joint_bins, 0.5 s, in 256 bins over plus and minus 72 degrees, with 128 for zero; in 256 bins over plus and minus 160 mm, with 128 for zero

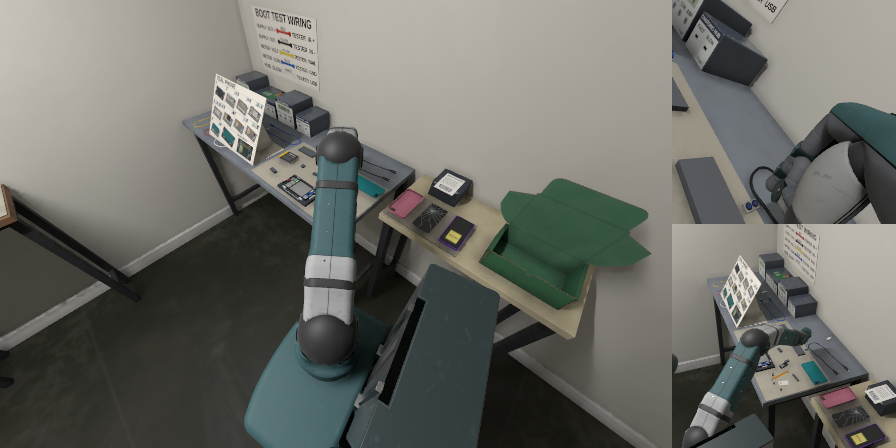R joints 64 52 74 -3 6, 421 -690 919, 21 -28 -94, 34 -88 34, 0, tips 21 44 80, 17 48 125, 6 44 75. Torso joints 592. Base. Head -59 50. Camera -20 106 1540, 33 -55 -77, -86 -51 0

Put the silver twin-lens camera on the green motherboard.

129 143 113 128 128 0 128 128 128 128 128 128 128 128 128 128 128 128 128 128 128
